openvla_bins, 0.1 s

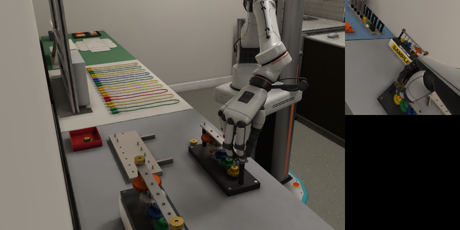R 207 112 1042, 0 93 37, -76 24 -61, 17, tips 22 48 177, 34 84 178, 9 87 179, -14 61 80, -31 59 73. Base. Camera 1452, -3 -92 -40

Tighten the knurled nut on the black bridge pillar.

128 128 128 128 139 133 3 128 128 128 128 128 128 128 128 128 128 128 128 128 128 128 128 128 128
